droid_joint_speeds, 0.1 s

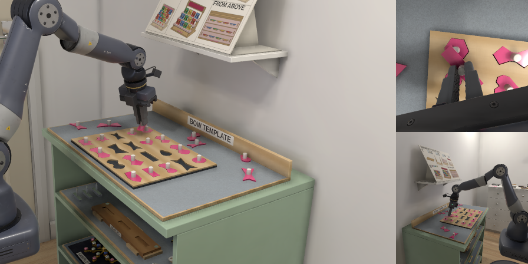R joints -13 34 76 4 55 -12, 585 134 65, 24 11 -96, 40 -92 -1, 11. Torso joints 346. Base. Camera -185 -1150 568, 58 74 -34, 80 -60 5

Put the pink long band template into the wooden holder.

[0.51, -0.23, 0.32, 0.38, 0.12, -1.44, 0.93, 0.000, 0.000, 0.000, 0.00]
